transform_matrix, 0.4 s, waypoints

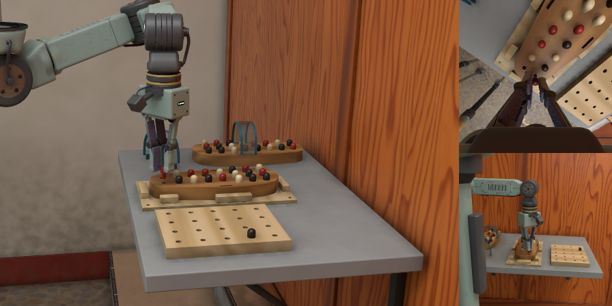R 557 -203 77, 1 0 -100, 69 -72 1, 11. Camera 483 -1427 465, 15 95 -29, 99 -15 3
matrix: 0.724 0.690 0.005 0.557 0.690 -0.724 -0.003 -0.203 0.002 0.005 -1.000 0.077; gripper: 0.011

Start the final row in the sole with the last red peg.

matrix: 0.724 0.690 0.004 0.558 0.690 -0.724 -0.003 -0.202 0.001 0.005 -1.000 0.067; gripper: 0.000
